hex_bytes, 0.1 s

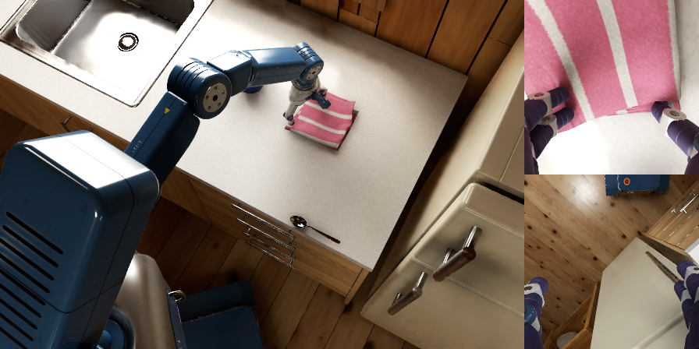R 193 985 -33, 0 100 0, -26 0 96, 126, tips 0 -75 146, 12 74 147, -12 74 147. L 36 1298 698, 1 100 1, -73 2 -69, 82, tips 0 50 146, 12 -51 147, -12 -47 147. Camera 1316, -6 93 36, 100 6 0

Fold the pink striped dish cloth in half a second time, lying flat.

8008008008008008000008008008008008008008008008007FB7F78028008008003F18008008008008008008007F1800
